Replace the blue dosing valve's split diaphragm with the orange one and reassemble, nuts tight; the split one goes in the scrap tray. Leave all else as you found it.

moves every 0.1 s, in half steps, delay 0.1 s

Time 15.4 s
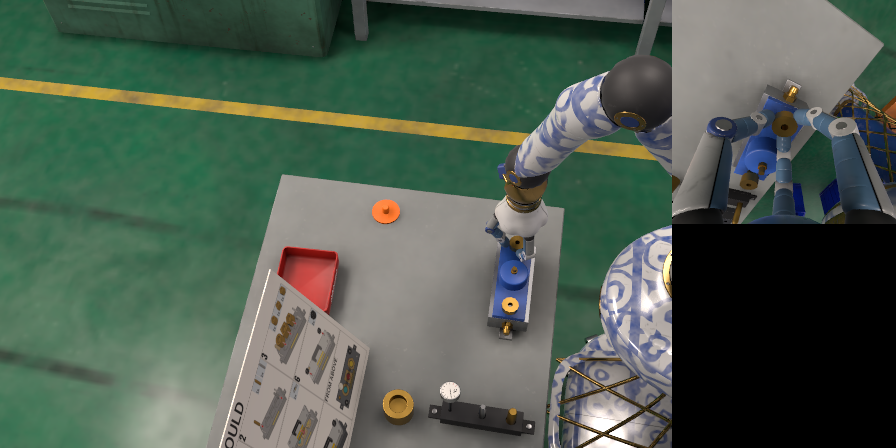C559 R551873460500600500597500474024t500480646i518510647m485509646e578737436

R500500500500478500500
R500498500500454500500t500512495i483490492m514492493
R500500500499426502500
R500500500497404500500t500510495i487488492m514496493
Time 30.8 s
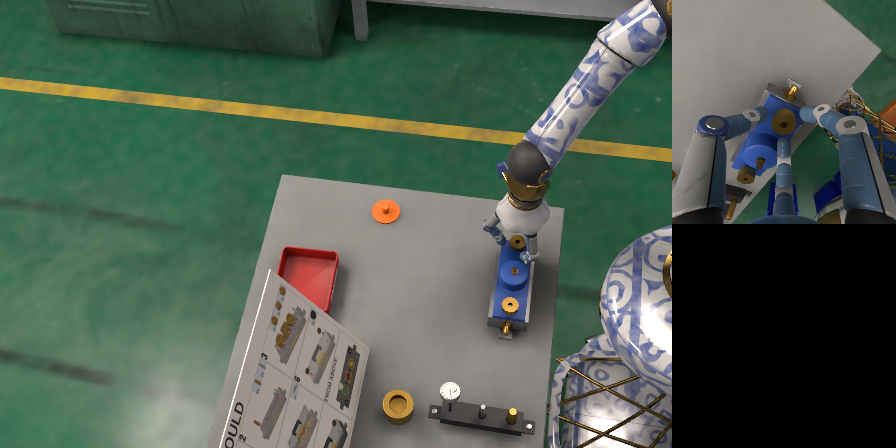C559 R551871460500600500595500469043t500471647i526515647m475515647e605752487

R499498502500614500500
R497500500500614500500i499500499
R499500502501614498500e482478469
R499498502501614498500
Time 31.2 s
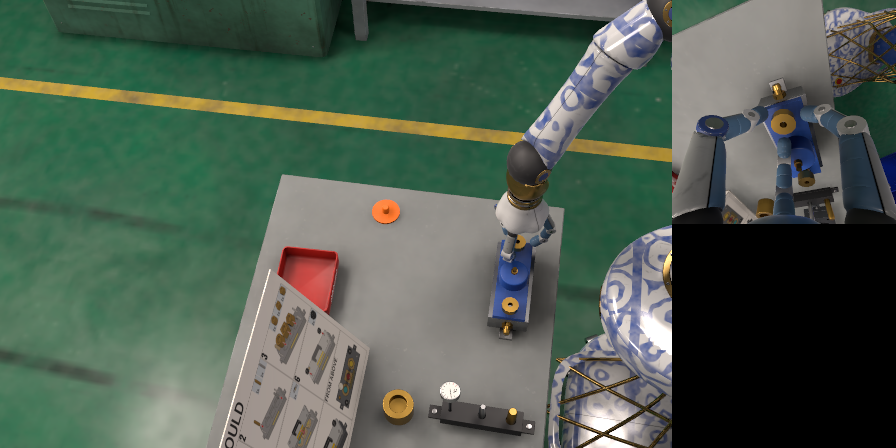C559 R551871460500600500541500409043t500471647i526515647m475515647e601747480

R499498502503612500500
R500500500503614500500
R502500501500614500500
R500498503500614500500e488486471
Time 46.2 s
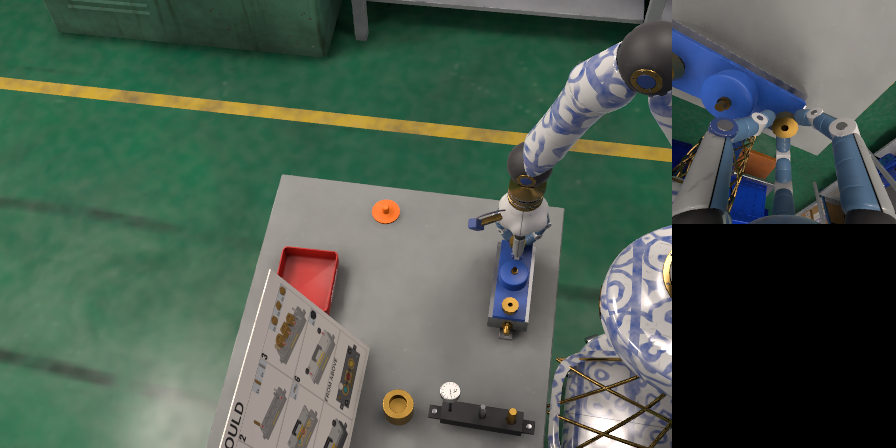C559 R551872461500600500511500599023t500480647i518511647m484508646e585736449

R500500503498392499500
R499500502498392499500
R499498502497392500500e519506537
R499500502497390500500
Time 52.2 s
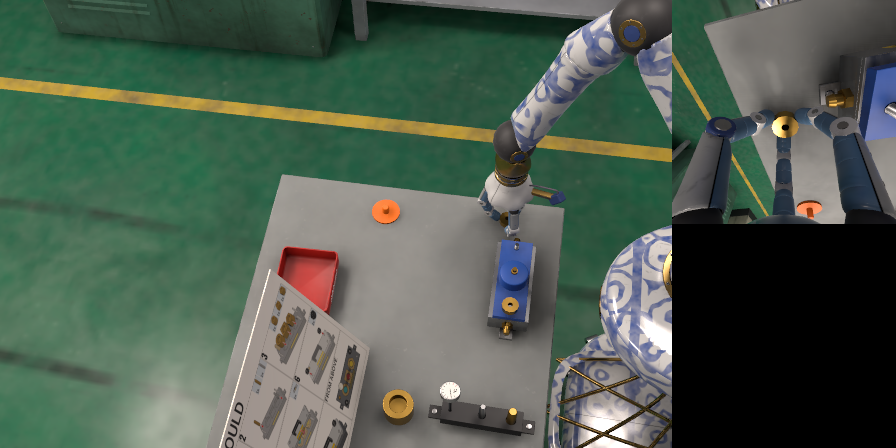C559 R549885482501600500420500440027t500479646i520511647m484509646e590753480

R500490500500504503500t500497500i502501500m498502500
R501476498507522511500t500493500i506503499m493505500
R504462498512544520500i504503499m493505500
R503448497512572529500
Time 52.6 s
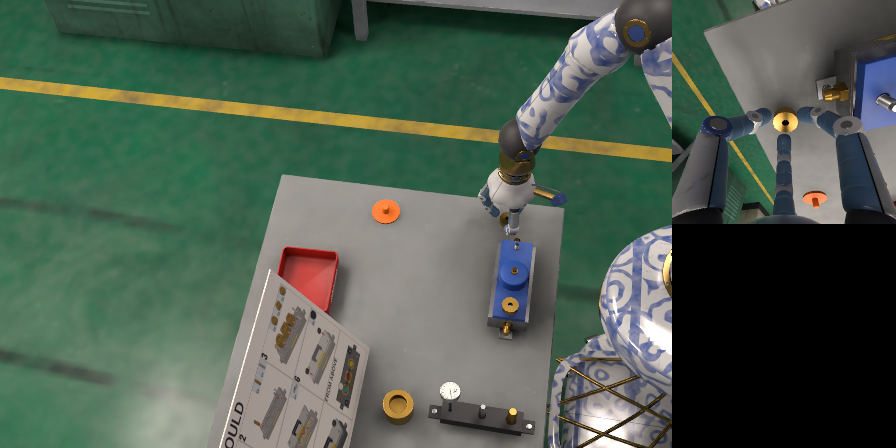C559 R549883483497600502416499445033t500475646i523513647m481511646e591750478

R503442497507592532500i501501500
R501442493500600534500t500499500m498501500
R500444487494602535500
R500448476485602530500
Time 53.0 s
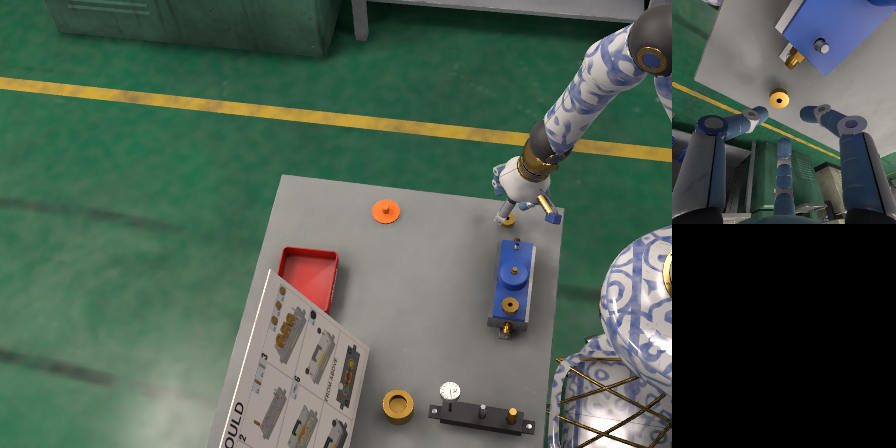C559 R549870482478596515404476511043t500471646i526515646m475515646e590736457

R499456465478600523500
R496472455470598519500
R494484448469598518500
R494492442467598514500
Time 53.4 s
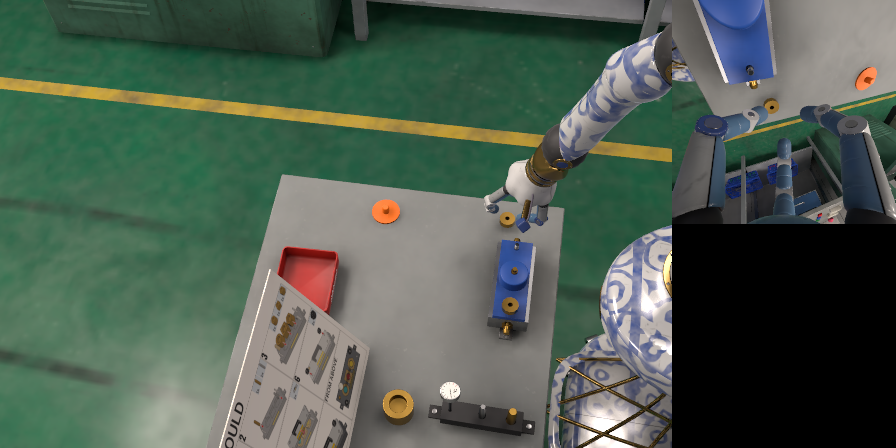C559 R548862474473595517443470576043t500470646i526515646m475515646e595730445

R495496441467598508500
R495500441465598504500
R494500442466598505500
R494500442469600505500
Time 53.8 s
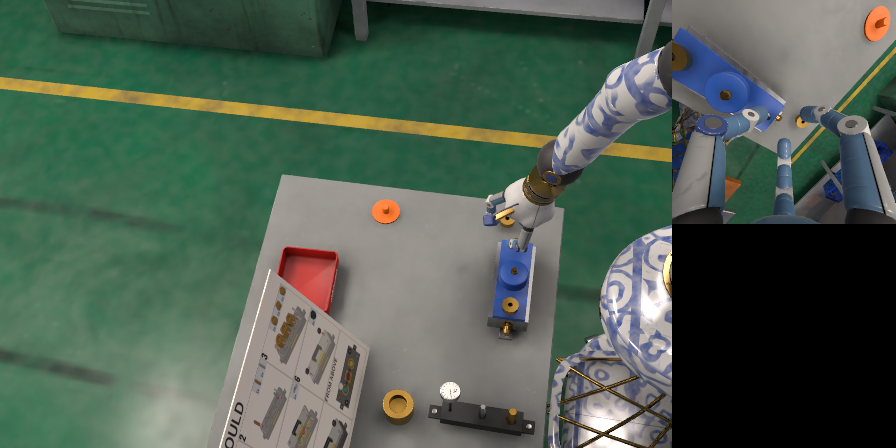C559 R547861461477597511511491599043t500470646i526515646m475515646e595728438

R494500442472600502500e491500464
R494500442473602501500e491500461
R496500444475602502500e492500457
R494498442476602503500e493500452
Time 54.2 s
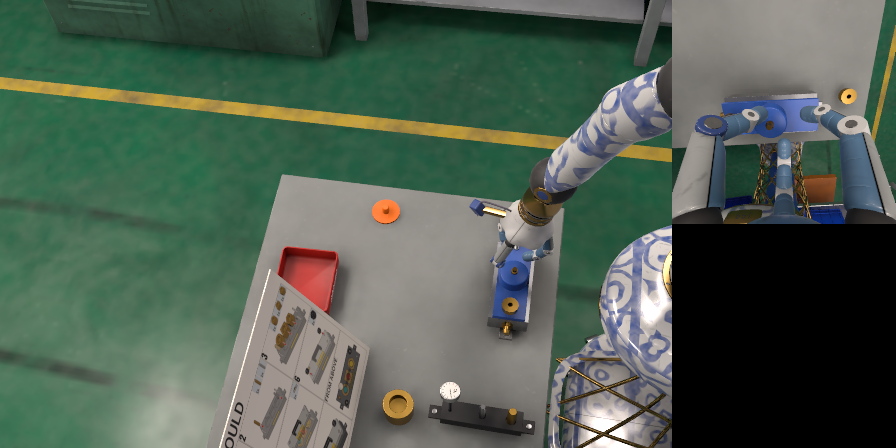C559 R546862448481598506575511565043t500470646i526515646m474515646e593728430

R494500442479602500500e494502448
R494502442481602494500e488508437
R493504444482600487500
R492510448488584480500
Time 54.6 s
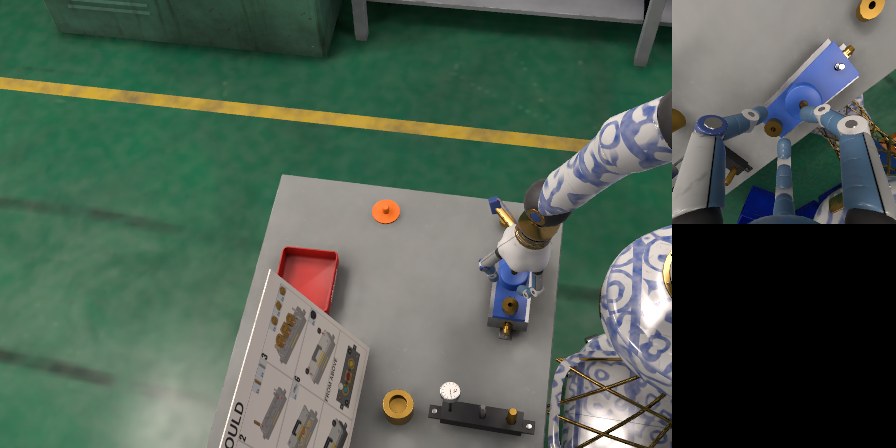C559 R545862436486599503599514495043t500470646i526515646m474515646e591729419

R494518458492562475500e458542411
R496518473496534483500e466538432
R498516487e479522466
R500510500500502500500e489510488
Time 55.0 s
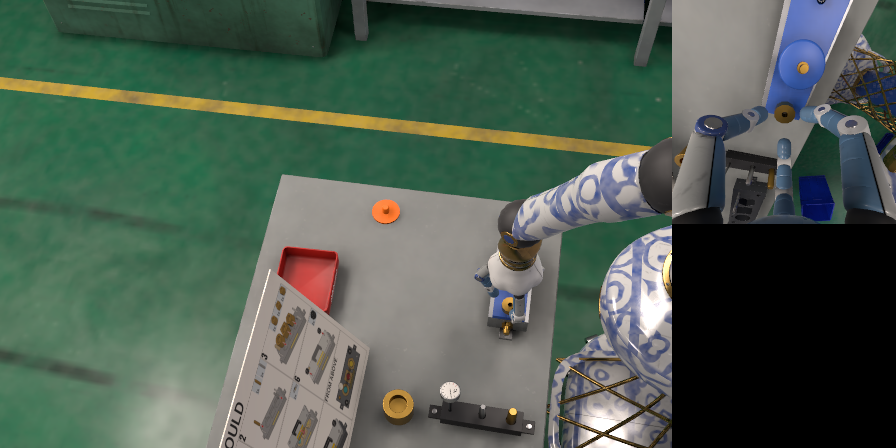C559 R544865428500600500590500457044t500470646i526515646m474515646e584736403

R500504500500500500500e497506492
Re499506492
hold
R500500503
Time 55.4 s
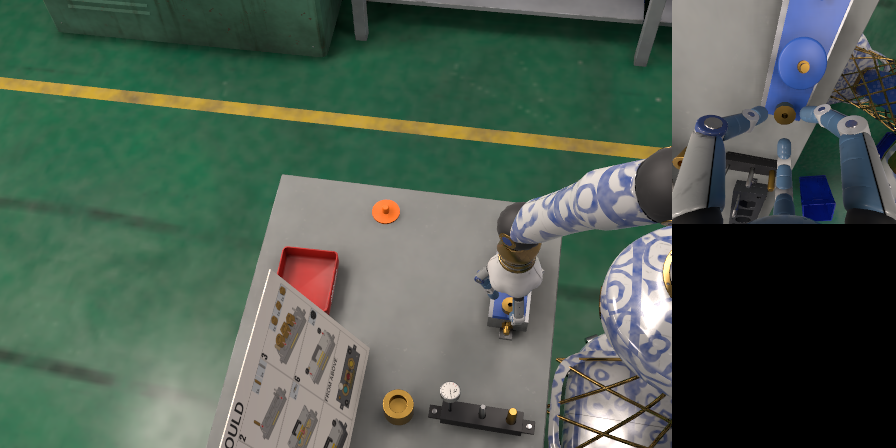C559 R544866428500600500590500457044t500470646i526515646m474515646e583737400

hold
hold
hold
R500508500
R500516500
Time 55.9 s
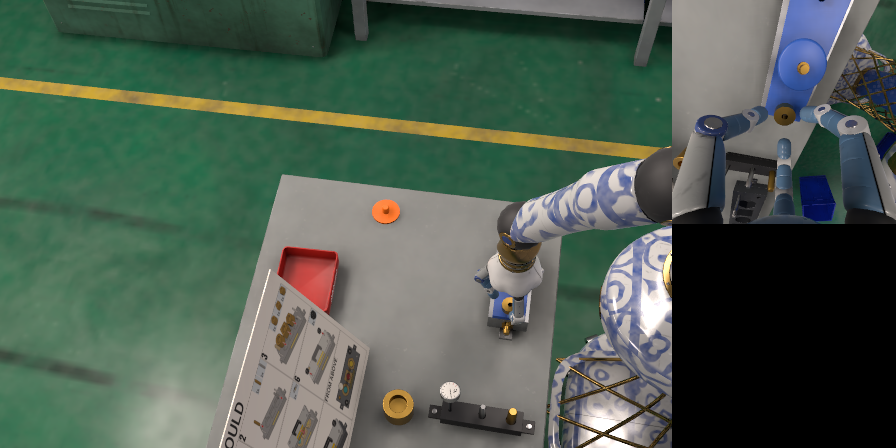C559 R544866428500600500590500457044t500470646i526515646m474515646e582737400

R500520500
R500520500
R502518501
R500514500
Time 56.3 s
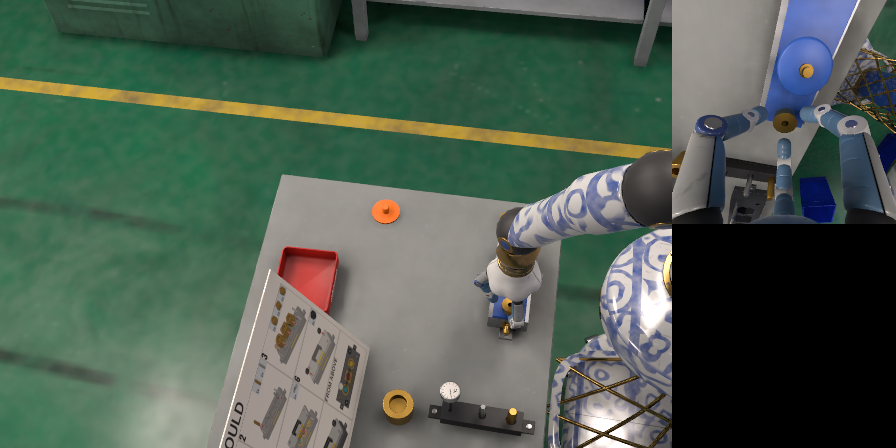C559 R544871428500600500590500457044t500470646i526515646m474515646e579740400

R500508500
R500504500
hold
hold
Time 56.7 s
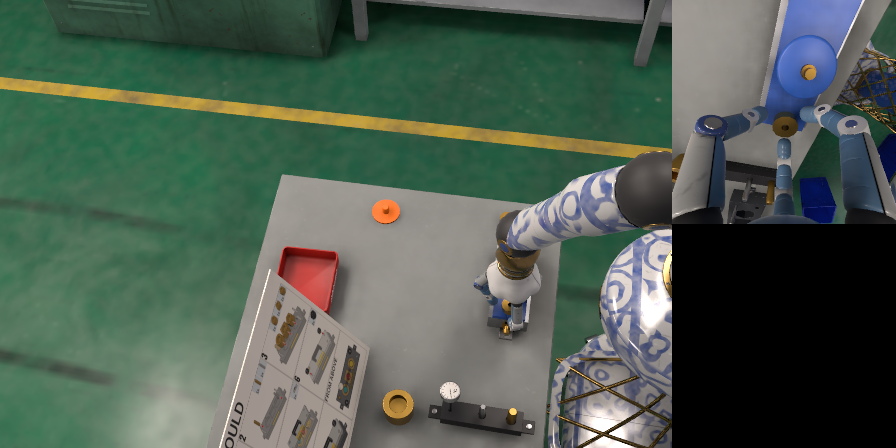C559 R544873428500600500590500457044t500470646i526515646m474515646e578741401

R500500500
hold
Rt500502500i498499500m501499500
Rt500504500i496498500m503498500
Rt500504500
Rt500504500i496498500m503498500
Rt500504500i496498500m503498500
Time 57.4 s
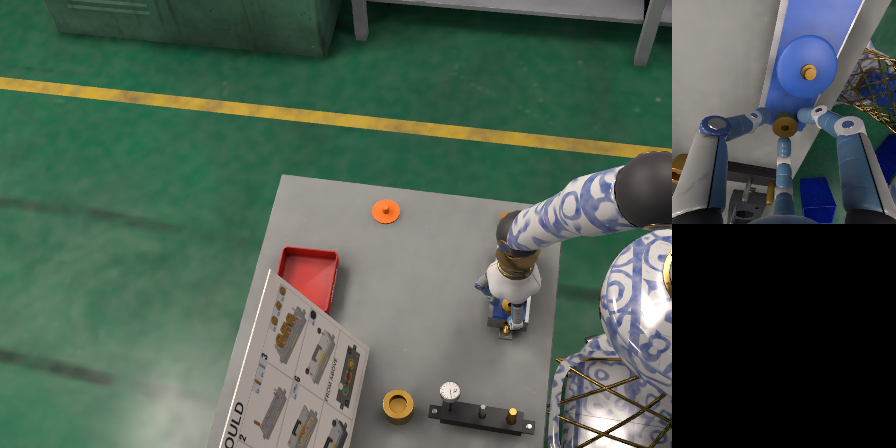C559 R544873428500600500590500457037t500474646i522513646m477514646e577741401

Rt500504500i496498500m503498500
Rt500504500i496497500m503498500
Rt500504500i501500500m503498500
Rt500504501i501500500m503498501
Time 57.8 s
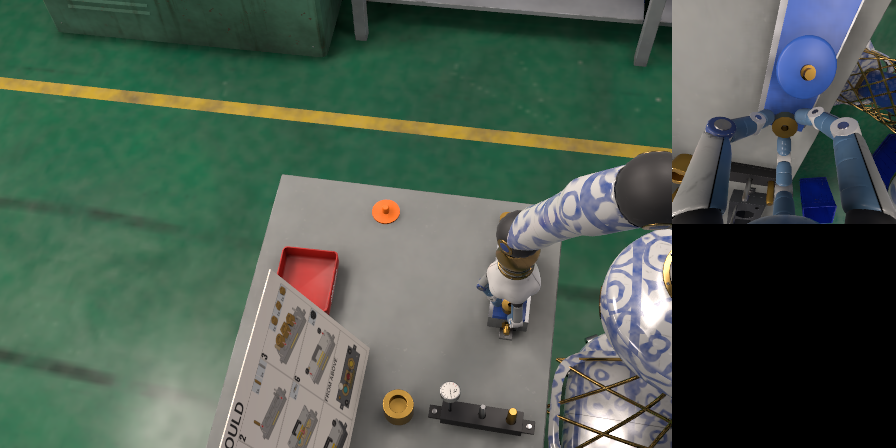C559 R544873428500600500590500457029t500479646i520511647m480511646e577741401

Rt500499500m503498500
Rm504498501
Rt500505498i496497498m503498498
Rt500511496i489494495m510494495
Rt500511496i488493495m510494494
R500500500500496500500t500511495i487493494m512493493
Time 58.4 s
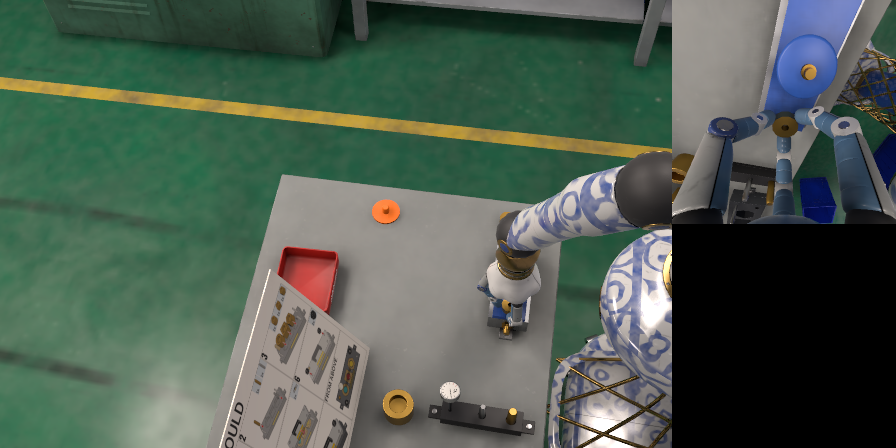C559 R544873428500600500590500457025t500481647i520511646m483510646e577741401

R500500500500478500500t500512495i486492494m513492493
R500500500500454500500
R503500500498426499500i487492494
R503498500498404499500
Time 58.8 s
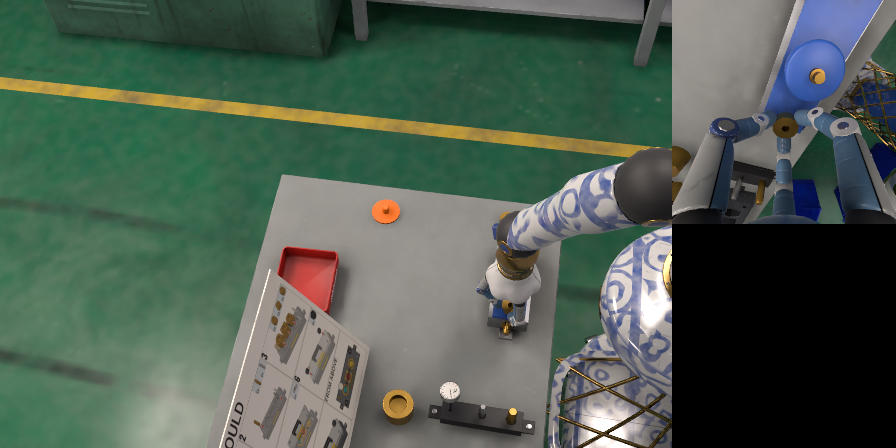C559 R544873428500600500596500473024t500482646i519511646m483510646e577740402

R503500500498396499500t500513494i486491493m515492492
R503500503498394499500t500515494i484490492m517492491
R503500503497392500500t500517492i484487490m520492489
R503500503496394499500
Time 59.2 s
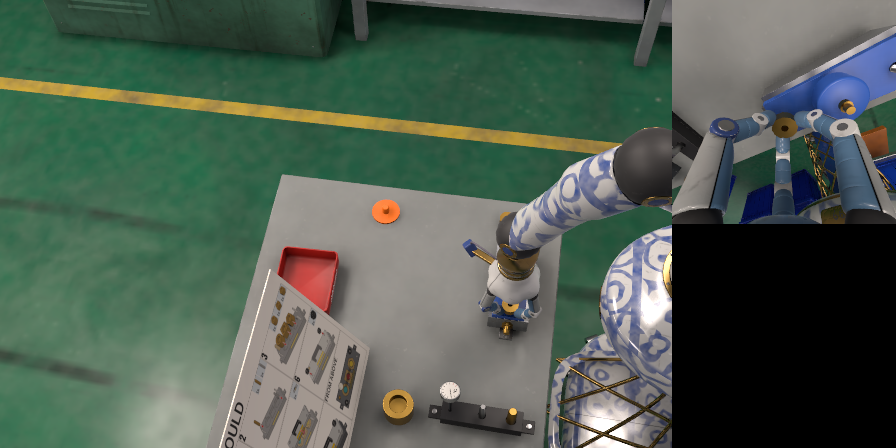C559 R544873428500600501590499544024t500481647i517512646m482508646e578738409

R503500503498412499500
R503500503498434499500i483490491
R502500504498464499500
R502500504500486500500
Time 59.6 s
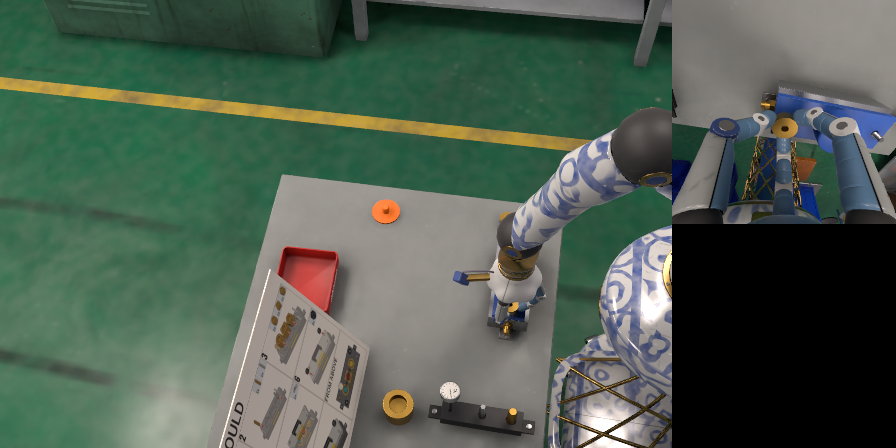C559 R545873428500600500545500589023t500482647i518510646m483509646e578737415

hold
R502500504500502500500
R502500504498498499500t500516493i484491492m517493492
R503500503500480500500t500514494i486492493m515494493
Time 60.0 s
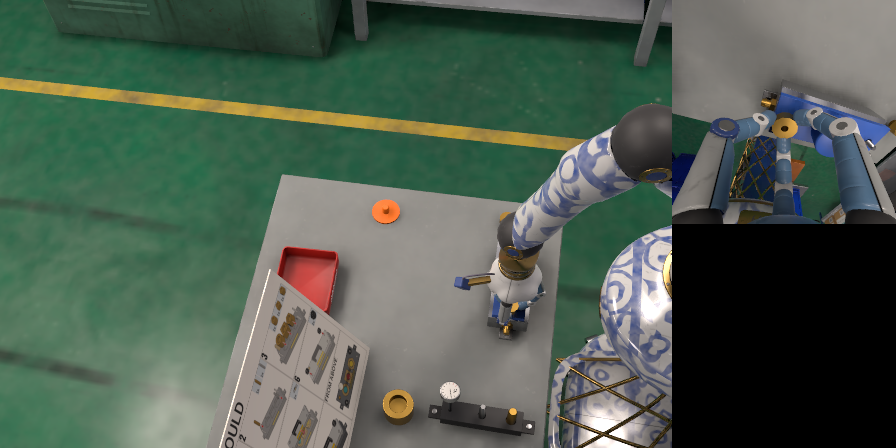C559 R545873428500600500539500592023t500481647i518510646m483509646e578737416

R505500504500456500500t500513494i488493494m514495494
R505500504498428499500m513495494
R505500504498408499500t499512495i489494495
R503500505500398500500m512495495
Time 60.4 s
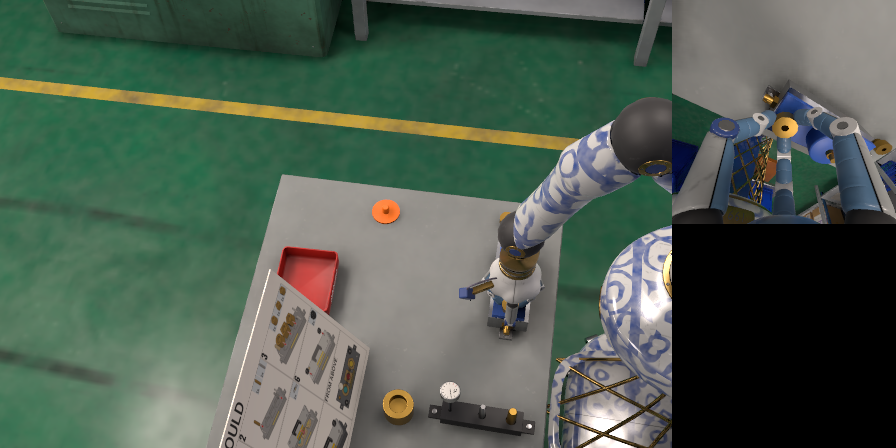C559 R545873428500600500509500600024t500481647i519510646m484510646e578736419

R502500507500396500500m511495495
R502500507498394499500t499511495i488495495
R502500507498394499500m510495495
R500500506498396499500
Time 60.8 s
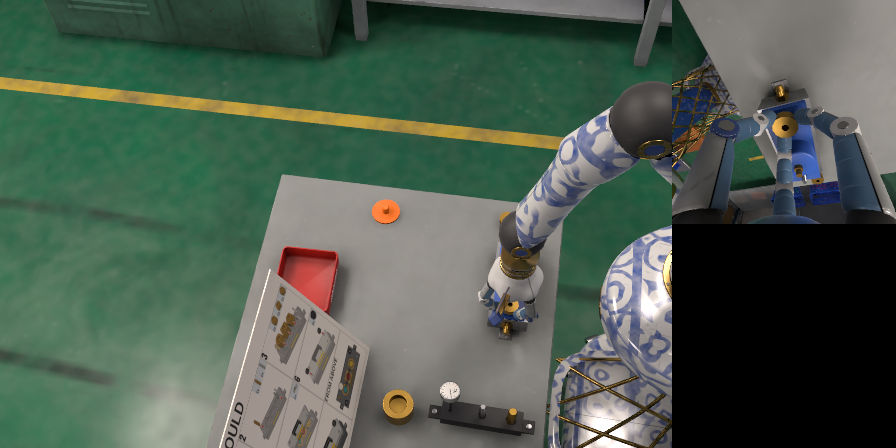C559 R545872428500600500438500578024t500481647i520511646m484510646e579736425

R499502507498396499500m509496496
R498502506498394499500i488494495
R498500506500394500500
R496500505500396500500i488495495
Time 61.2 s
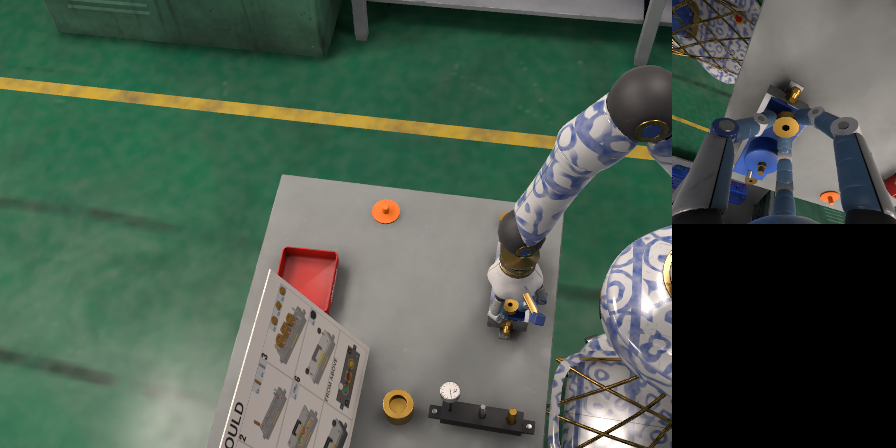C559 R545872429500600500401500512024t500482646i520511646m484510646e579736431

R497502503498396499500
R497502503498394499500
R497500503498396499500
R496500502500396500500
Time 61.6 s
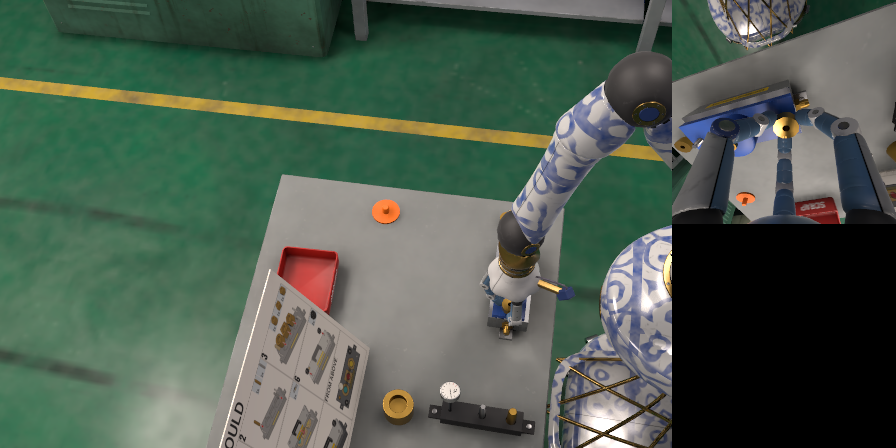C559 R545872429500600500420500440024t500482646i519512646m484510646e579736438

R497502500500394500500
R498502499498394499500
R498502499498396499500
R498502499497394500500
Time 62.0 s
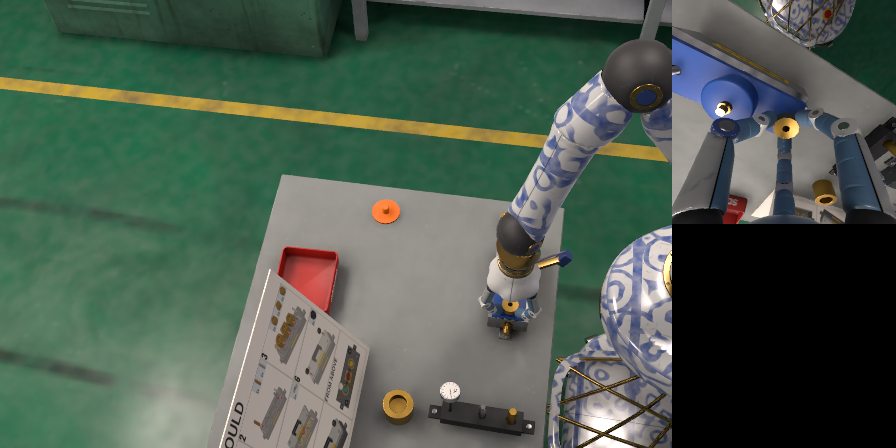C559 R544872429500600500485500401024t500482646i519512646m483510646e579738445

R500502497499394502500
R501502498500394500500
R503502497500394500500
R503502497498394499500
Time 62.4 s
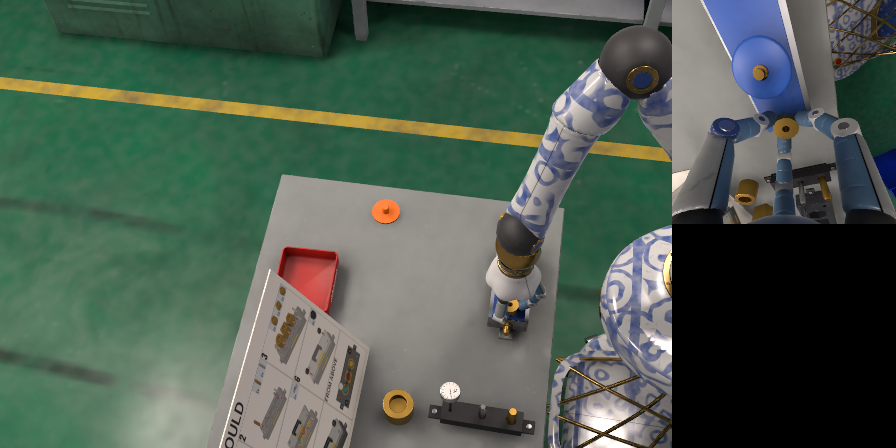C559 R544872429500600500558500419024t500482646i518512646m483510647e580740452

R504502498498398499500
R504502498498414499500t499510496m511496495
R504502498500434500500
R504502498500464500500
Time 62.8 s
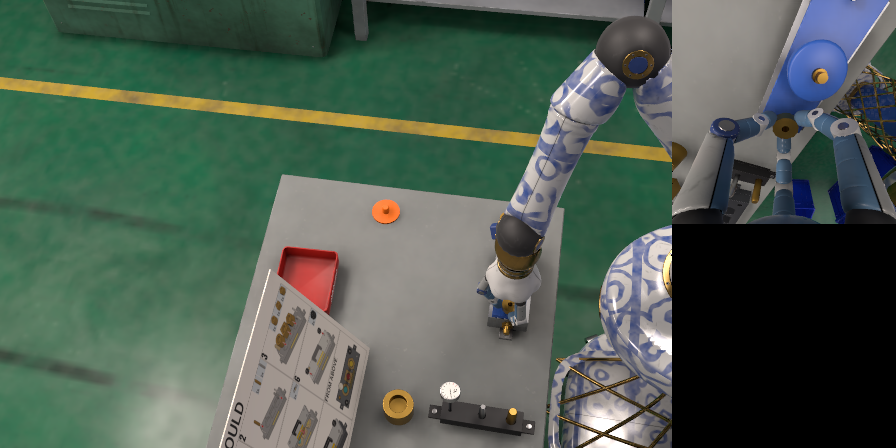C559 R544872428500600500597500478024t500482646i518512646m483510646e580743459

R506502500500488500500
hold
hold
Rt500505498i495497498m506498498
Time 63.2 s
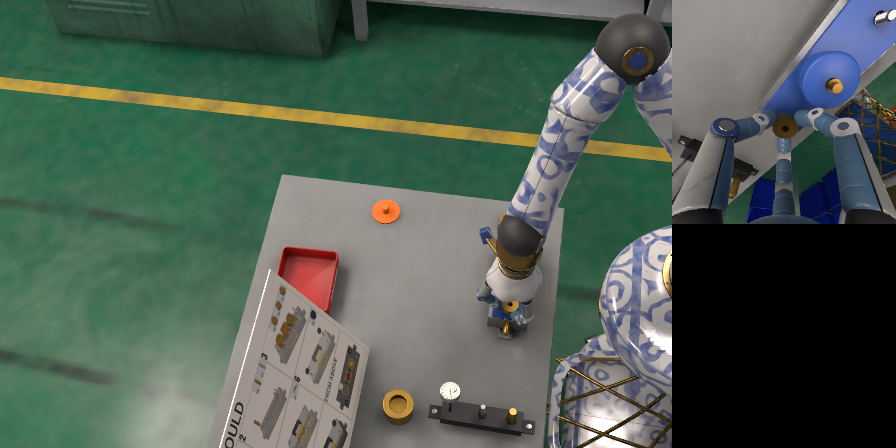C559 R544872428499600500600501495025t500481647i519512646m483510646e581744461

Rt500501500i499500500m501500500
Rt500499500i501501500m499501500
R503500500500506497500t500499500i501501500m499501500
R503498500500520497500t500499500i502501500m498501500
R500494500500536500500t500498499i502502500m497502500
R500494500500562500500t500491499i507504500m493504500
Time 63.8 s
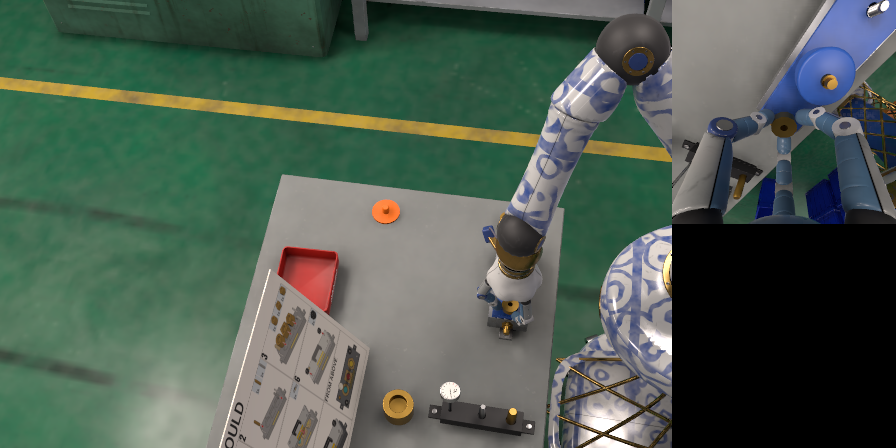C559 R545872428500600500599500489029t500479647i520513646m481511647e581744460

R500494500500584500500t500491499i505502500
R497496500502600501500t500494500
R497498500503608500500t500499500
R499498502501610498500
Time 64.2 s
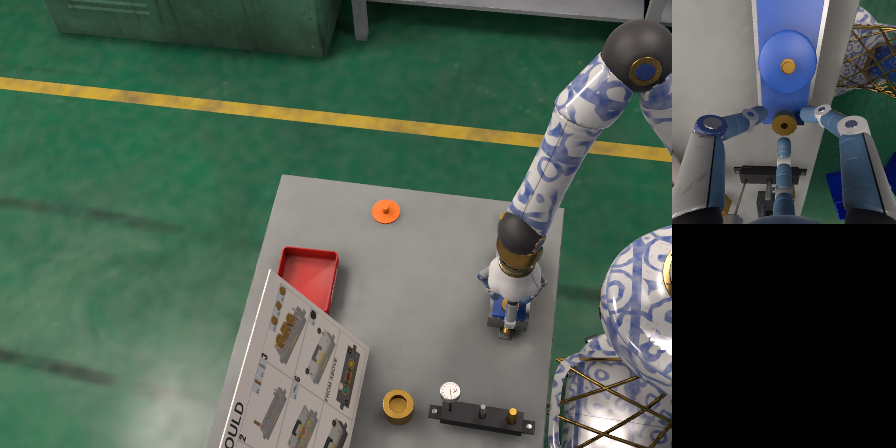C559 R545871428499600500571500430043t500470646i525515646m475515647e581740454

R497498503500610500500
R499498502500610500500
R499498502501608498500
R500500503501610498500
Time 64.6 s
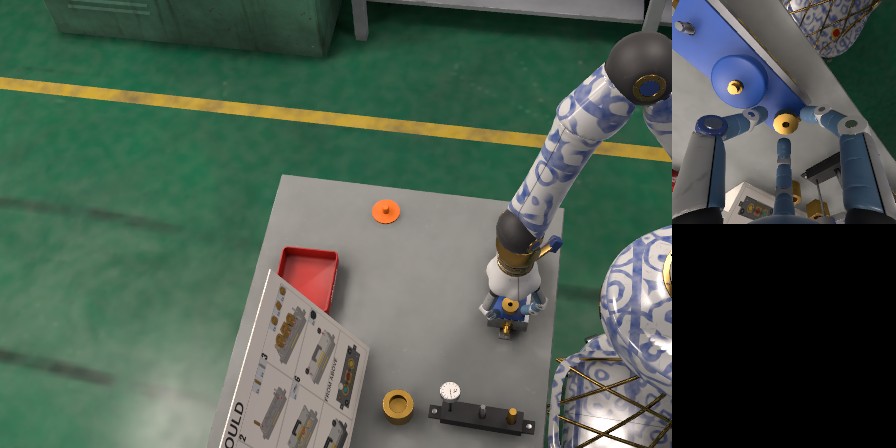C559 R544871428500600500498500400043t500470646i526515646m475515647e581737446

R500500503502610501500
R503500503502608501500
R503500500501610498500
R502498501501610498500
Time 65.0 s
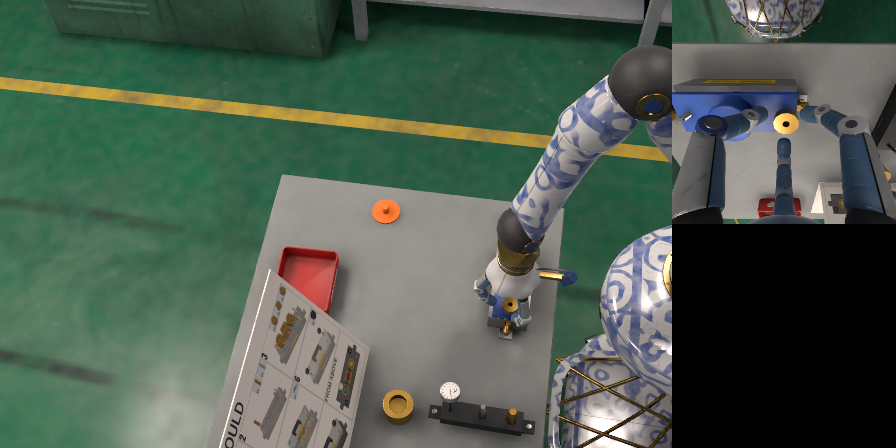C559 R544871429500600500427500432043t500470646i526515646m475515647e580736439

R502498501502608501500
R504500501502608501500
R503500500500610500500
R503500500501610498500e498498477
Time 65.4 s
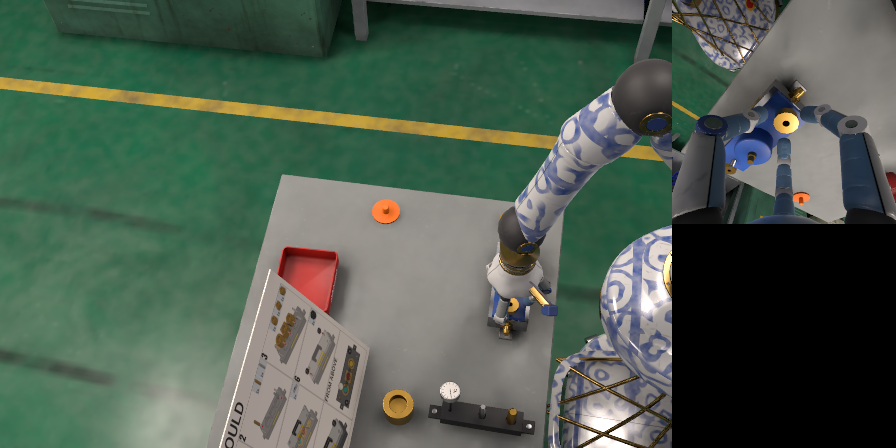C559 R545871429500600500400500506043t500470646i526515646m475515647e580735432

R503500500503610500500
R501500498502610501500
R501500498502610501500
R503500500500608500500m496500501
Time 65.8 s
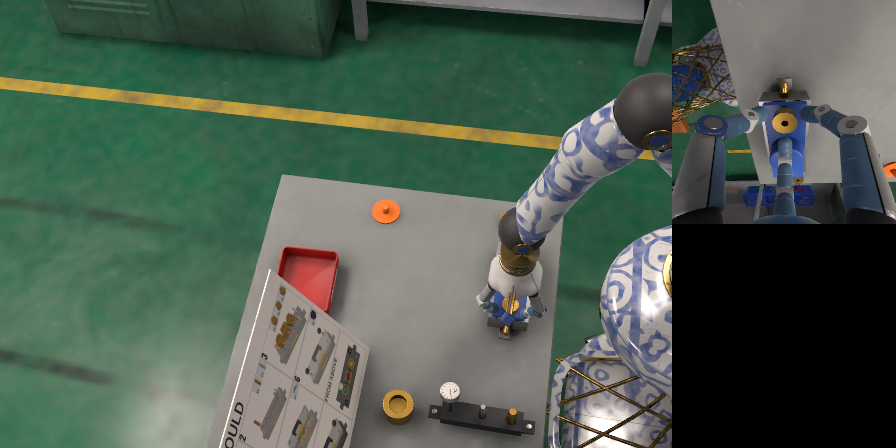C559 R545871429500600500436500577042t500470646i526515646m477514646e580734426

R501500498500608500500
R501500498502610501500m499500500
R500500497503610500500
R500500497503610500500
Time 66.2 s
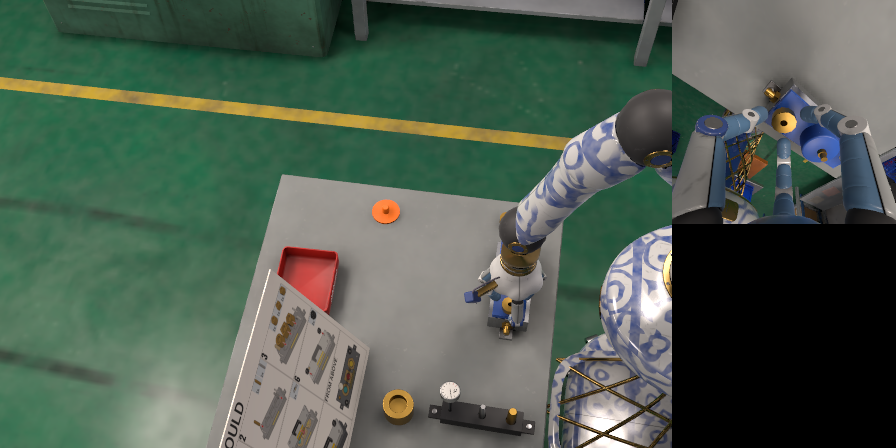C559 R545871428500600500511500599044t500470646i526515646m474515647e580735420

R498500499502608501500
R498500499502608501500
R498500499500610500500
R497502497502610501500
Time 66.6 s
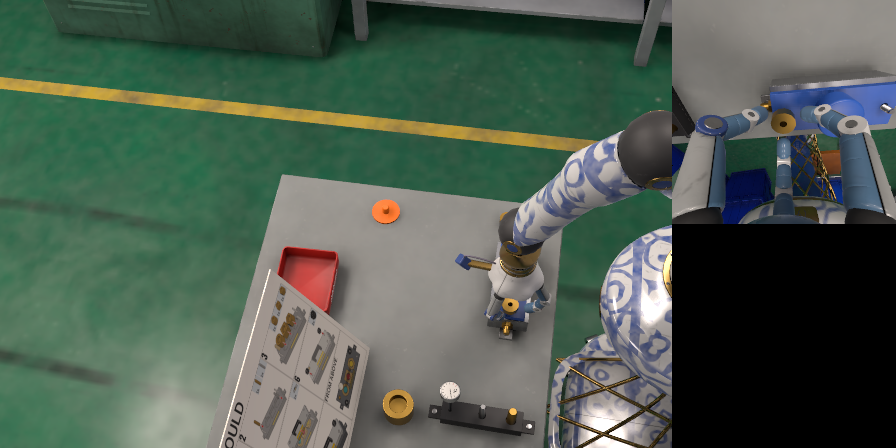C559 R545871428500600500579500561044t500470646i526515646m474515646e579736413

R498502499503608500500
R500502500503604500500
R497504500500596500500
R497506500500574500500
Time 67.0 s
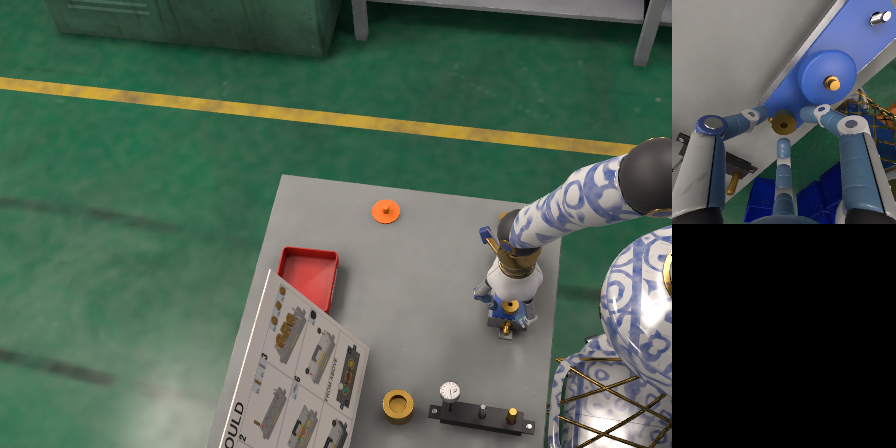C559 R545871428500600500599500488043t500470646i525515646m474515646e579739404

R499508502500550500500
R500504500502526501500
hold
hold
